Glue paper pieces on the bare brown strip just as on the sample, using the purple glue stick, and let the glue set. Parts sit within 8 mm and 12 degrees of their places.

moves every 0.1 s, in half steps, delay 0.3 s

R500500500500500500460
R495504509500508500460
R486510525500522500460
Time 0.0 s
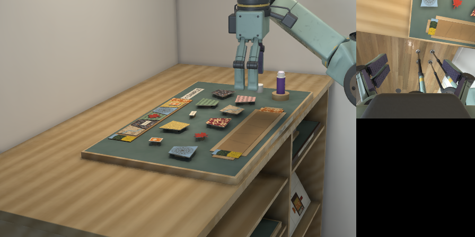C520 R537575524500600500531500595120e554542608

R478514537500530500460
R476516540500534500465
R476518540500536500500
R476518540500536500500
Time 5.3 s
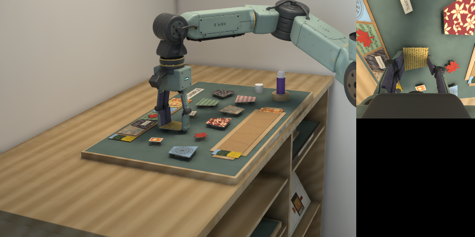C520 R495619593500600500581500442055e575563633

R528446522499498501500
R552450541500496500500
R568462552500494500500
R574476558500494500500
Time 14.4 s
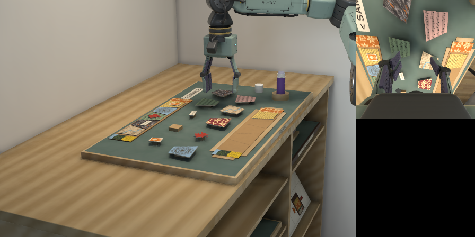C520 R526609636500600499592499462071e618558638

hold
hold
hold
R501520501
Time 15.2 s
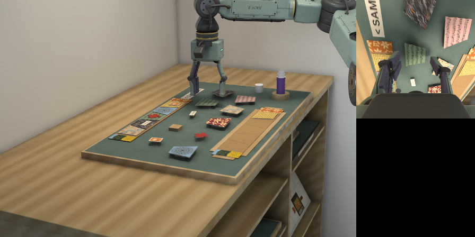C520 R519615642500600500593500463071e609561639

hold
hold
R500500500501500501475
hold
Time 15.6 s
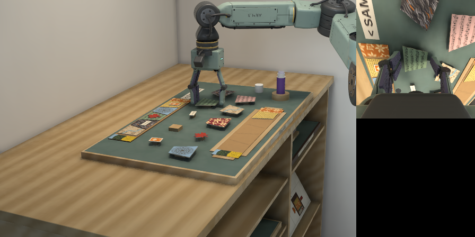C520 R519620642500600500592500462071e610564640

hold
hold
hold
hold
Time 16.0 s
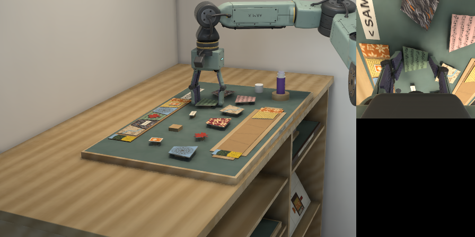C520 R519620642499600500592501462062e610564640

hold
hold
R500496500
R503474500
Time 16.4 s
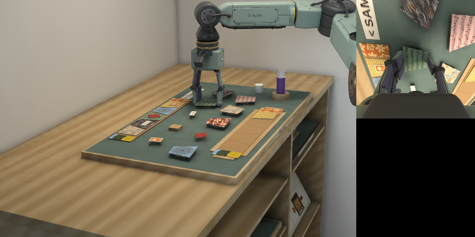C520 R519620642499600500592501462055e610564640

R509452502
R533440508
R562438515499504499500
R582446522499506499500
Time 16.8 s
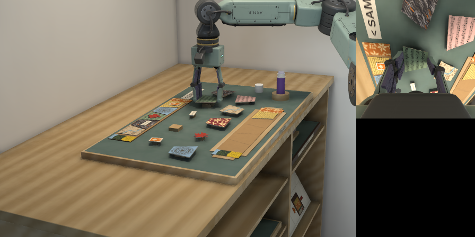C520 R520616642499600500593501462055e610562640

R591458521500504497500
R596462524500504497500
R595464522499506499500
R598468525
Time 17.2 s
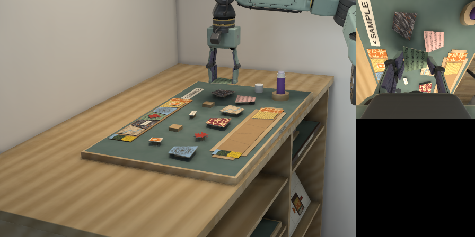C520 R534603646499600500591501459055e621557638

R596474524500504500500
R599486524
R598498525
R576514519
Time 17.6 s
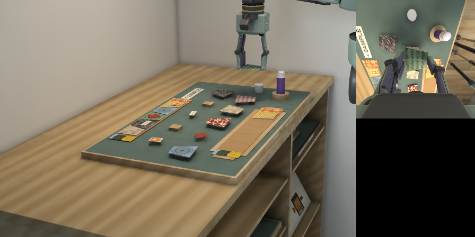C520 R555596651499600500590501457055e639555633

R552528514
R524532506
R509526502
R501514501
